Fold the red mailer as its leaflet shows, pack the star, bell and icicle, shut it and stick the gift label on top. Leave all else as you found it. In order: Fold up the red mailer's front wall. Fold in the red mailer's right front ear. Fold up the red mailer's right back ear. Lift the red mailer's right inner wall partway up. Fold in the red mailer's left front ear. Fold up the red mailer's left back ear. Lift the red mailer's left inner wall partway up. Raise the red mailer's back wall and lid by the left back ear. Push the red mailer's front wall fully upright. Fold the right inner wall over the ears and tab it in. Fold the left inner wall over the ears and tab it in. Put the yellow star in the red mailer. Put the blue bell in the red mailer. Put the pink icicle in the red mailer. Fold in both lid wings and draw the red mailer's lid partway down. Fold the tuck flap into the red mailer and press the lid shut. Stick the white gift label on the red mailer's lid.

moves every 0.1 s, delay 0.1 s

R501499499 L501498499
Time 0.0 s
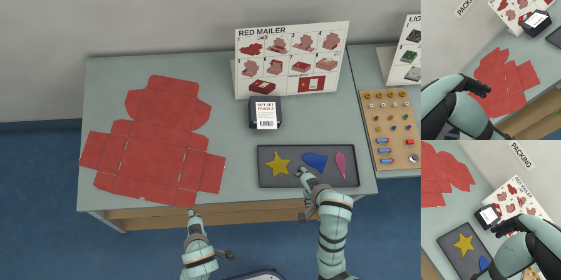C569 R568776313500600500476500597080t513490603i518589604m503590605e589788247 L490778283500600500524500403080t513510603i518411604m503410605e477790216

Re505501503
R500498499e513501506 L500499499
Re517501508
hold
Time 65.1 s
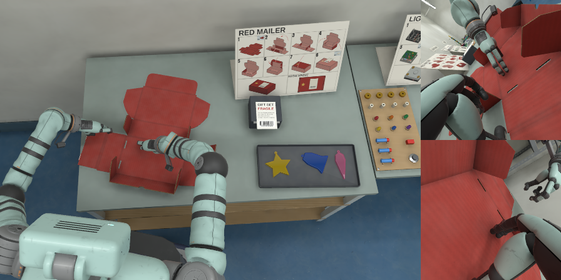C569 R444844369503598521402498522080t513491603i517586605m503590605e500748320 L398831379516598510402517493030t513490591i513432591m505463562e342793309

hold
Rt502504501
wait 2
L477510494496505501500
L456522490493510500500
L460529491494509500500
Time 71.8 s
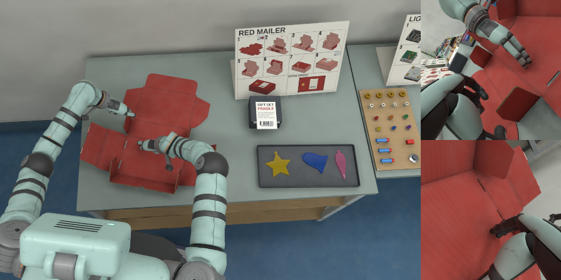C569 R445844369503598521403498522080t513491602i518586605m503590605e501748320 L418826397503599517402500518030t513490591i513432591m505463562e365781330

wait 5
L504509499501500500500t500495500i500505500
L506518499
L505521499t501495500
L502519499t501497500i501505500
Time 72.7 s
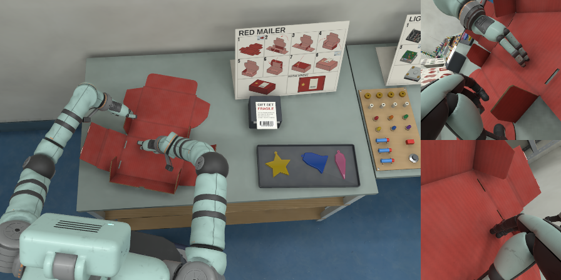C569 R445844369503598521403498522080t513491602i518586605m503590605e501748320 L419830397503598517402499519025t513487591i513435591m505463562e367783330

L500511499t501498500i501505500
Lt500498500i500505500m500500504
Lt500498500i500505500
Lt500497500i500505500
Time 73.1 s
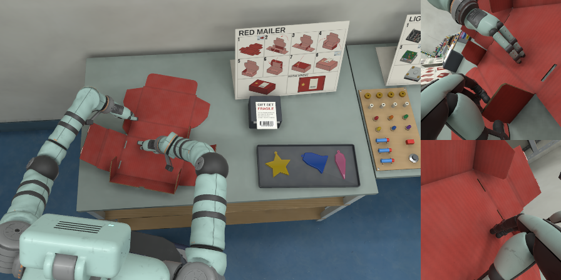C569 R445844369503598521403498522080t513491602i518586605m503590605e500748320 L419834397503598518402500518019t514484591i514441591m505464557e369783330

Lt501496500i501505500
Rt503502500 Lt501496500i501505500
Lt501496500i501505500
Lt500496499i500505500
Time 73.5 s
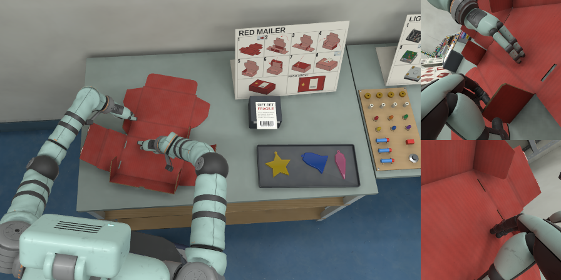C569 R445844369503598521403498522080t513491602i518586605m503590605e500748320 L420834397503598518402500518011t514479591i515447591m505464557e369783330

Rt503502501 Li500505500
Lt500496500i500505500
Rt504503501 Li500505500
Lt500496500i500505500
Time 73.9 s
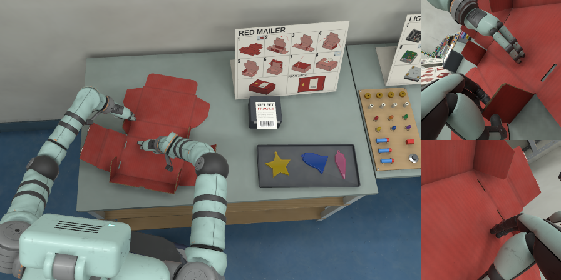C569 R444844369503598521403498522080t513491602i518586605m503590605e500748320 L419834397503598518402500518004t514475590i515453592m505464557e369783330

Lt500496500i500504500
Lt500496500
Lt500498500i500500499
Lt501495497i501505496m500499500
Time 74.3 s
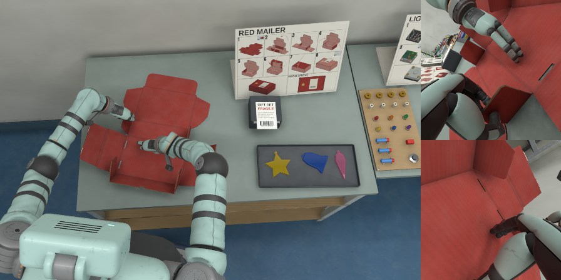C569 R445844369503598521402498522080t513491602i518586605m503590605e500748320 L419836396503598517402499518000t514471591i516457592m505464562e369784329

Lt502486491i503513490m500500498
Lt504479485i505519484m500500497
L501497499501500500500t503478485i505520483
L500496498t503477484i505520482m500500497
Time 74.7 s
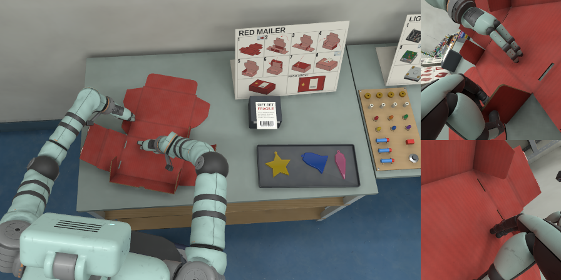C569 R445844369503598521402498522080t513491602i518586605m503590605e500748320 L420836396503598518402500519000t515470590i516458591m505463560e369784329

Rt503502500 L500495495503500499500i505520481
L500493491505500499500m500500497
L500491485508500499500t504477482
L500491480510499498500
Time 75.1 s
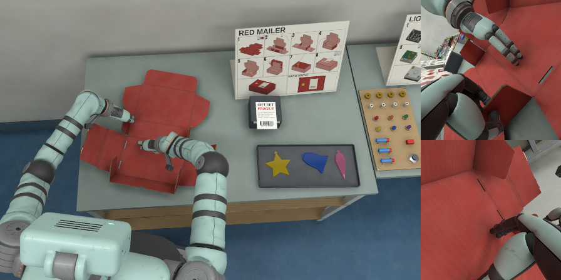C569 R445844369502598521402498522080t514491602i518586605m503590605e501748320 L419833393504596526402499519000t515470591i516459591m505462557e362788324

L499493475511498498500i505520480m500500498
Rt503503501 L500496471512498498500
L500501469512497497500
L500507469512495497500m500500498
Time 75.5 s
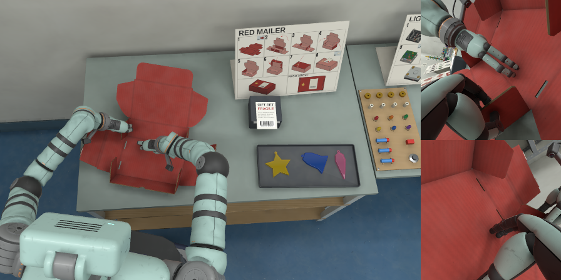C569 R444844369502598521402498522080t514491602i519585605m503590605e501748320 L419830384506591542401499516000t515470591i516459591m505462556e353794315

L499512473512495498500
Ri500489502 L500513478511496499500
Ri500489502 L501510487507498499500m500501498
Ri500489502 L501505496502499500500
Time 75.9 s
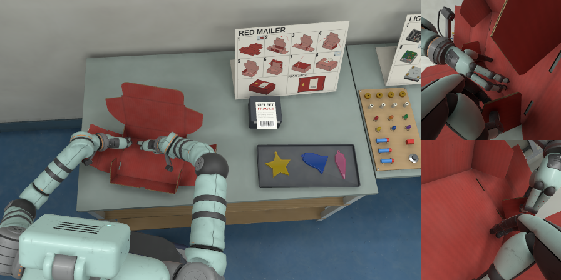C569 R444844368503598521402498522080t514492602i518585605m503590605e500748320 L419834374505581558400500509000t515470591i516459591m505462554e348804298

Ri500489502
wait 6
Ri499489502
hold
hold
hold
L501505497500499500500
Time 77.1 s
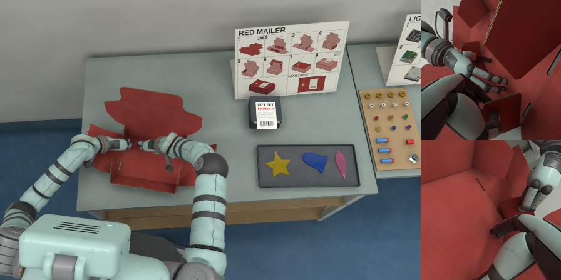C569 R444844368503598521402498522080t514492602i517585605m503590605e500748320 L419834374504581558400499508000t515470591i516459591m505462552e348804298

R503505499 L500507495501499500500
R505491495502500498500 L500508494502499500500
R506474489505499498500t503501500i501490502 L500507494e503507489
R505457480507499498500t498497501i501503500 L500505496501500500500e503504493
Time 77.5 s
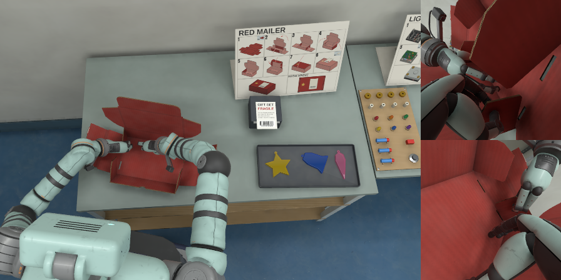C569 R446839367504597524402499521076t516494603i517575607m503590605e505742321 L419836372504580560400500506000t515470591i516459591m505462552e348807293

R503450470508499498500t497496501i501512498 L500503497
R499452461508499499500i500513497
R495460455508500499500t498499500e515466492
R487476450507500498500
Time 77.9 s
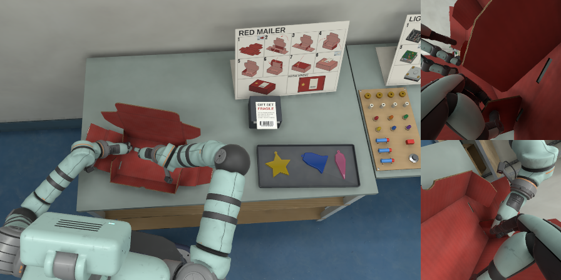C569 R446821354506593535402498520080t514489603i518586605m503590605e513729318 L419836371504579561400500506000t515470591i516459591m505462552e348807292

R479492445507500498500
R475500444507500499500
R476506446506500499500e478526508
R480521457505500499500e474539507
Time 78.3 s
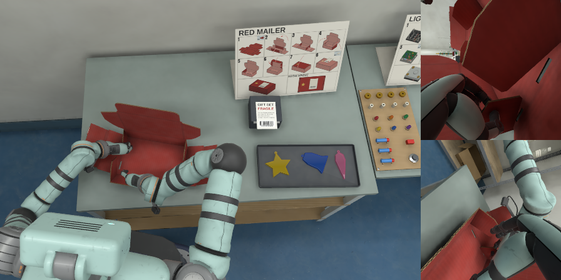C569 R437818331508589545402498520080t513489603i517587605m503590605e511728319 L419836371504579561400500506000t515470591i516459591m505462552e348807292

R486536470504499500500e480549504
R493541484e489547499
R499538497501500500500e495537497
R503524511e500516498
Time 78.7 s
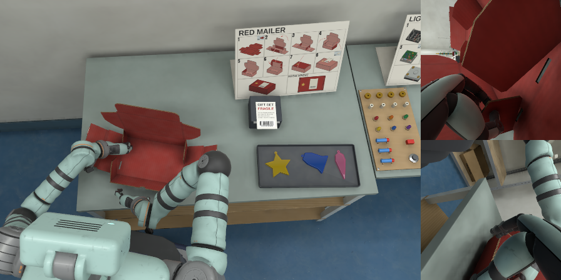C569 R432834320508587549402498520080t513489603i517587605m503590605e502746321 L419837371504579561400500506000t515470591i516459591m505462552e348807293

R504508519e503498500
R504496518
R503491512
R503490511m501499500
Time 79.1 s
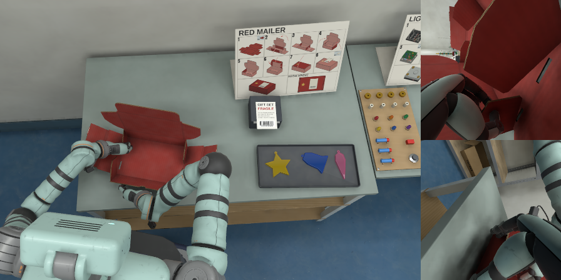C569 R433837327508587549402498520080t513489603i517587605m503590605e503747320 L419837371504579561400500506000t515470591i516459591m505462552e348807293

R503491511
R503492512 L500501500503500500500
R503494512 L500501499506500500500
R502496510m499500500 L500501499511500500500
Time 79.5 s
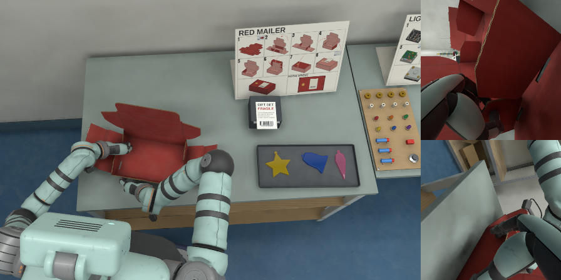C569 R434834333508587549402498520080t513489603i517587605m505589605e504743320 L419837371504577564400500506000t515470591i516459591m505462552e348807291

R502497508 L500501499517500499500
R501497505m498500500 L501501498519500499500
Re497498500 L501501498519500499500
Rm498501500 L500501498517500499500
